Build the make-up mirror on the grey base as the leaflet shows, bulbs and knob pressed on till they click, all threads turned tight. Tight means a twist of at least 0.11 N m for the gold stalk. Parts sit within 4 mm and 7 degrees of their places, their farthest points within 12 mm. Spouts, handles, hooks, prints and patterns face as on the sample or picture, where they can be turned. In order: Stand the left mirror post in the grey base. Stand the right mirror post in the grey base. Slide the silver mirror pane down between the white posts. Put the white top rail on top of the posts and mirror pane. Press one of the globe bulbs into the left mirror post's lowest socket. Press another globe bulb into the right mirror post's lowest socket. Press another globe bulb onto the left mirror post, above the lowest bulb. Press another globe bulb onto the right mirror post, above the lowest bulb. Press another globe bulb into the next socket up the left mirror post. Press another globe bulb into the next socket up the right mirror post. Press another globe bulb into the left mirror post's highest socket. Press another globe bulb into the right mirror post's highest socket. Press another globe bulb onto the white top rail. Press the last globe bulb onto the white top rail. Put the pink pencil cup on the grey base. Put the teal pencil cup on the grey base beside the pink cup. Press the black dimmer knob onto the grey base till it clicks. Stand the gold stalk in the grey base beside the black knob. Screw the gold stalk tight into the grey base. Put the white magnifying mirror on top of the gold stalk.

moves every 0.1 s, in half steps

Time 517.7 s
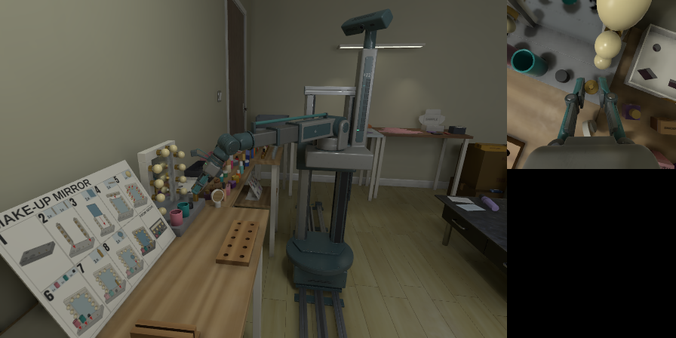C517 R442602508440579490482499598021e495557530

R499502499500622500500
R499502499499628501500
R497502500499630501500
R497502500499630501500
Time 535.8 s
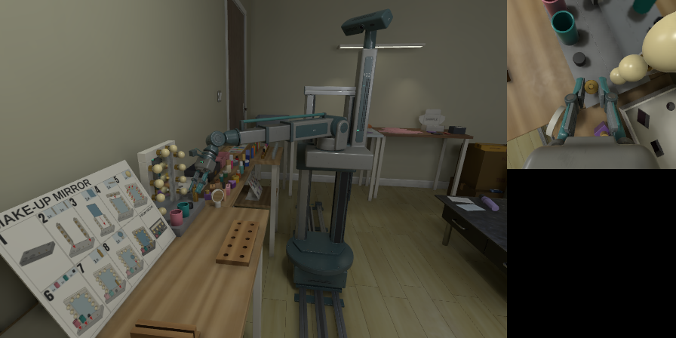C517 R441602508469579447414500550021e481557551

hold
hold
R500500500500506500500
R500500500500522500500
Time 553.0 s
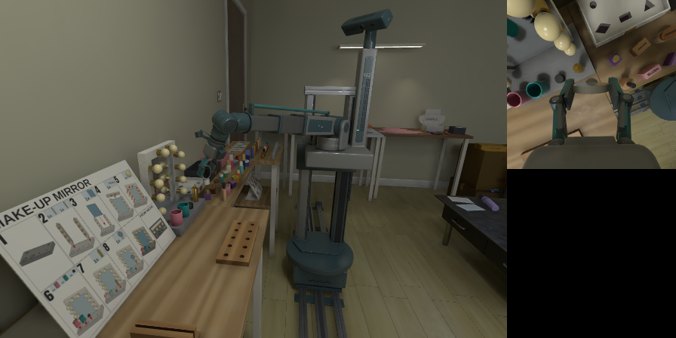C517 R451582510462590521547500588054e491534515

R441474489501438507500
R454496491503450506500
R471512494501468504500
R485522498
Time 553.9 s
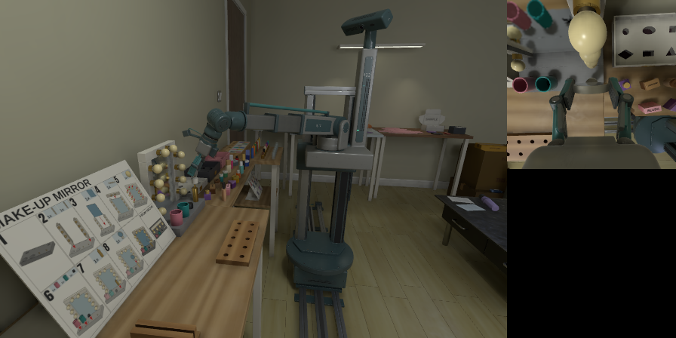C517 R442582508454588507515500599054e487535520

R500506500501498501500
R500510500
R500512500
R500514500
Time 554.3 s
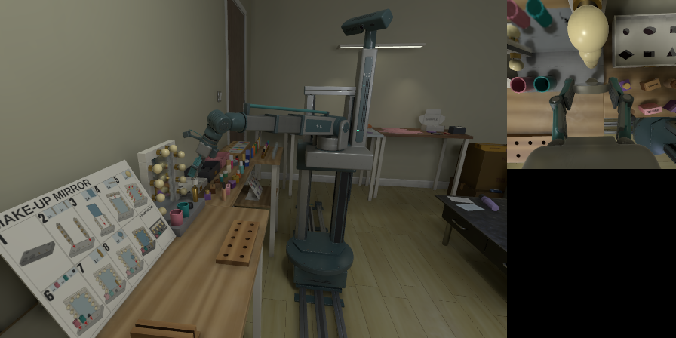C517 R442584508453588507515500599054e487536520

R500514500
hold
hold
hold
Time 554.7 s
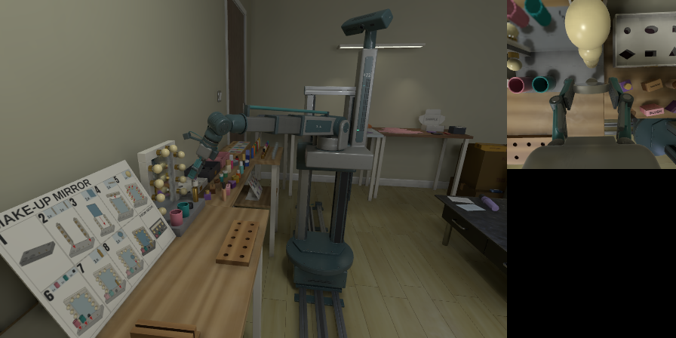C517 R442585508453588507515500599054e487538520

R500512500
R500520500
R500526500
R500528500
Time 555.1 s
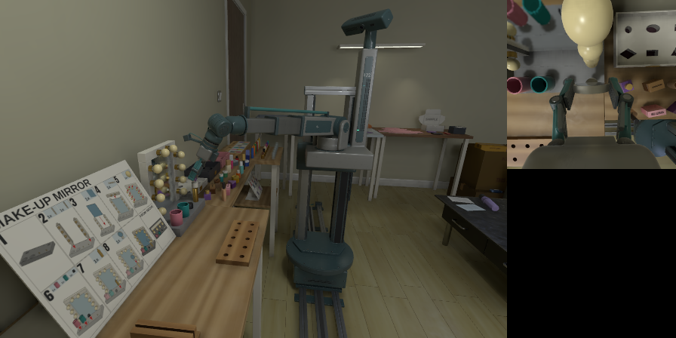C517 R442587508453588507514500599054e487539520

R500524500
hold
hold
R500508500
R500502500
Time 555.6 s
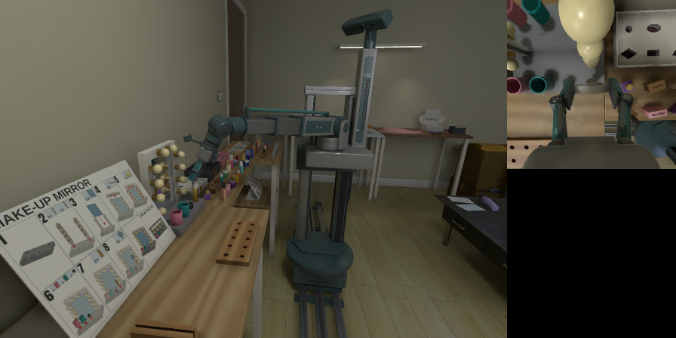C517 R442588508452588507514500599054e487540520

hold
R500500500500500500510
hold
hold
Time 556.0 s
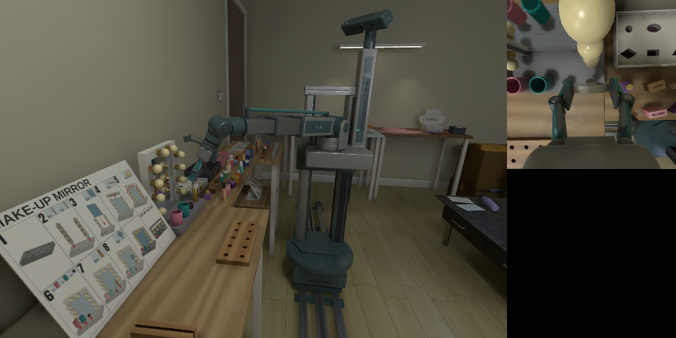C517 R442588508452588507514500599060e488540520

hold
hold
R506490500
R513478499
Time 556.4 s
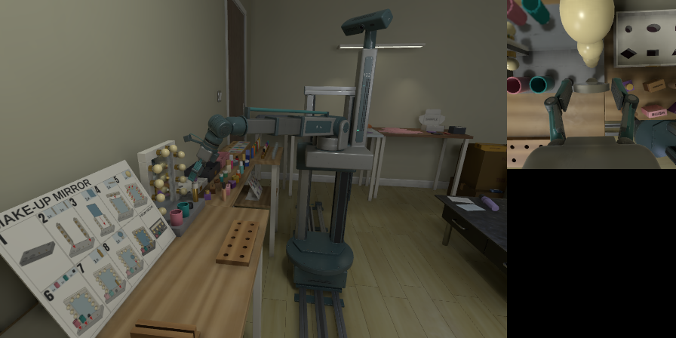C517 R442587508452588507514500599064e488540520

R524458497
R538444495
R556432493
R573426490
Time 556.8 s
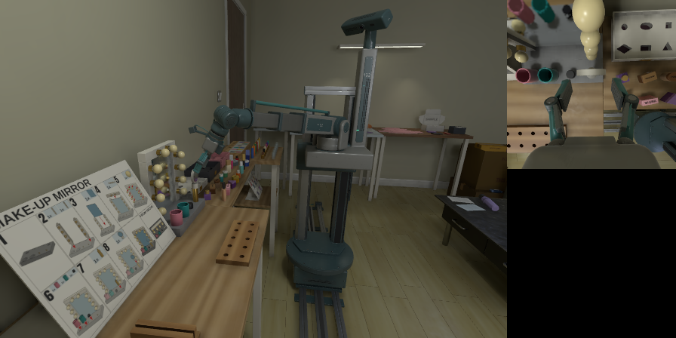C517 R449577507452588507514500599064e493532520

R583430487
R583436487
R567452490
R546468494
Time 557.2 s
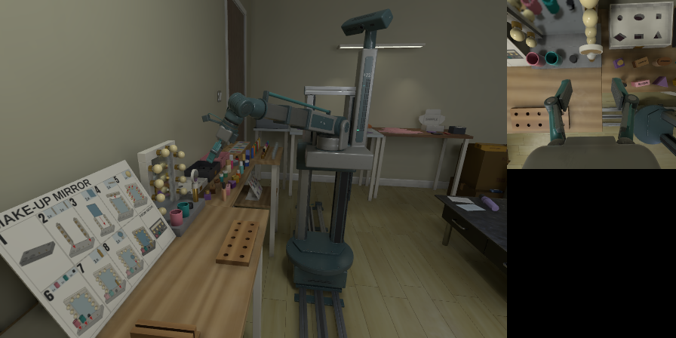C517 R462567505452588507514500599064e505523519

R524484497
hold
hold
R500500500
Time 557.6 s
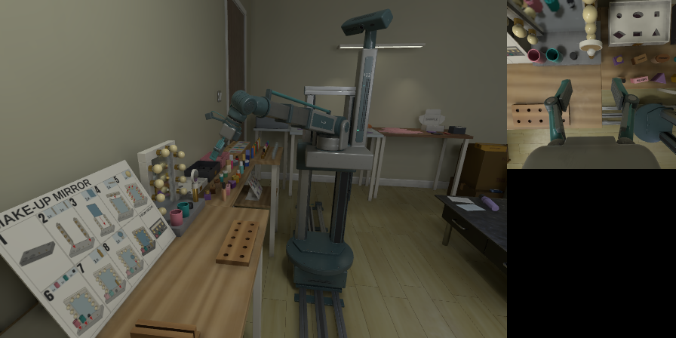C517 R464566504452588507514500599064e508521518

hold
hold
hold
hold
